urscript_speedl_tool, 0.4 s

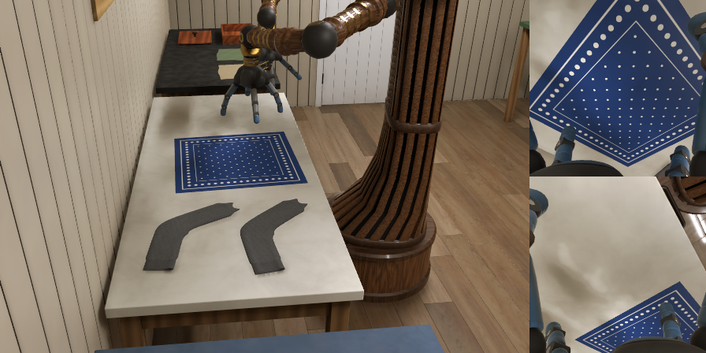R 8 749 2263, 0 100 0, 21 0 -98, 195, tips 0 -110 179, 146 0 158, 0 109 179, -144 0 160. L -51 749 1943, 0 100 0, 99 0 14, 195, tips 0 110 179, 146 0 157, 0 -110 179, -144 0 160. Base. Camera 1689, 0 47 88, 100 0 0

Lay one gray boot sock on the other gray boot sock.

speedl(in_tool([0.000, 0.001, 0.000, 0.00, 0.00, 0.00]), a=5) # right
rq_move(0) # right
set_thumb([0.000, 0.000, 0.000]) # right
set_index([0.000, 0.000, 0.000]) # right
set_middle([0.000, 0.000, 0.000]) # right
set_ring([0.000, 0.000, 0.000]) # right
speedl(in_tool([-0.001, 0.001, 0.000, 0.00, 0.00, 0.00]), a=5) # left
rq_move(0) # left
set_thumb([0.000, 0.000, 0.000]) # left
set_index([0.000, 0.000, 0.000]) # left
set_middle([0.000, 0.000, 0.000]) # left
set_ring([0.000, 0.000, 0.000]) # left
set_base([-0.029, 0.177, 0.027])
